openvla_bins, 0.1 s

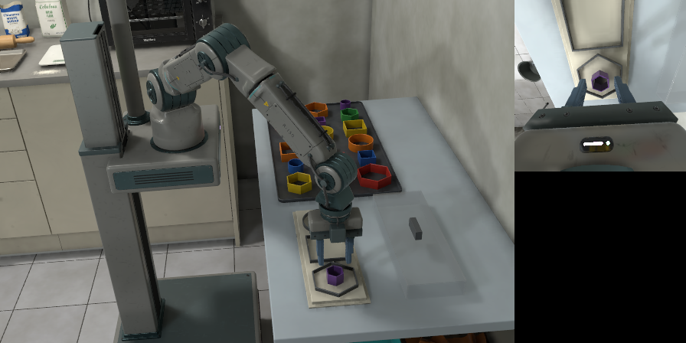R 173 193 1351, 6 85 52, 100 -7 1, 50. Base. Camera 949, -6 -85 -52

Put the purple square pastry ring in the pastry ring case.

129 116 141 128 128 128 117 128 128 128
